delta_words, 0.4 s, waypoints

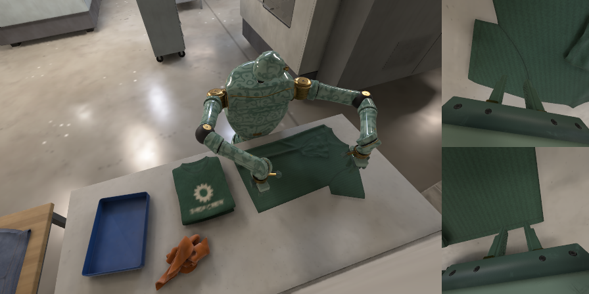R 122 974 458, 2 100 -5, 32 -5 -95, 33. L 609 975 571, 1 100 -5, 8 5 100, 34. Base. Camera 1853, -6 79 61, 100 7 0

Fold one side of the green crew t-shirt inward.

R right 23 down 37 near 51 tipaway 2 ccw 2 L right 24 down 37 near 106 tipaway 3 cw 6 B500500500
